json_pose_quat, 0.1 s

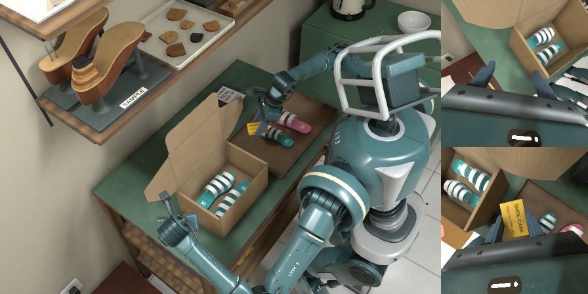R 440 -4 165, 29 31 -91, 71 -70 -1, 44. L 400 440 189, 43 -44 -79, -71 -71 0, 78. Base. Camera -142 783 1250, 45 -45 -77, -78 -62 -9
{"right": {"position": [0.440, -0.004, 0.165], "rotation": [0.087, -0.901, -0.375, -0.199], "gripper": 0.044}, "left": {"position": [0.400, 0.440, 0.189], "rotation": [0.126, 0.874, -0.361, 0.300], "gripper": 0.078}, "base": [0.000, 0.000, 0.000]}

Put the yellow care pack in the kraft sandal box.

{"right": {"position": [0.420, 0.045, 0.173], "rotation": [0.108, -0.868, -0.445, -0.192], "gripper": 0.042}}
